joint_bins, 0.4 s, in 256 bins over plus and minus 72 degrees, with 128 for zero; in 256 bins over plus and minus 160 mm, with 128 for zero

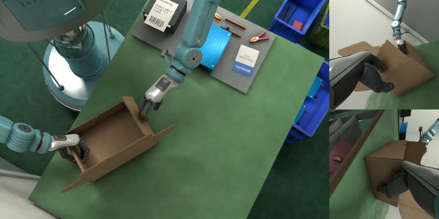R joints 44 36 -71 80 82 -20 -95, 529 -114 37, 70 9 -71, -17 99 -4, 3, tips 17 34 124, 24 52 123, 5 52 124. L joints 58 54 -93 90 12 18 36, 485 158 111, 39 -41 -82, -29 79 -53, 44, tips 15 -17 125, 21 -75 125, 4 -77 125. Torso joints 390. Base. Camera 754 95 1408, -19 8 -98, 40 92 0

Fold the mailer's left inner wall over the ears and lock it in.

128 128 128 128 128 128 128 0 128 128 128 128 125 126 128 128 128 129 118 127 132 115 108 118 121 128 128 128 127 127 128 128 128 128 128 128 128 128
